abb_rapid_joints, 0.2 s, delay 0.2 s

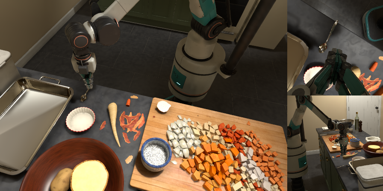R joints 2 35 126 -2 90 116, 686 -25 112, 0 -3 -100, -88 47 -2, 0. Torso joints 142. Camera 794 569 750, -35 -51 -79, -86 51 5
MoveAbsJ [1.6,35.1,125.6,-1.8,89.7,116.4], vmax, fine, tool0;
g_MoveTo 0.0;
Set_torso [141.8];

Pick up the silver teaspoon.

MoveAbsJ [5.5,38.6,129.4,-0.4,89.7,124.2], vmax, fine, tool0;
g_MoveTo 30.4;
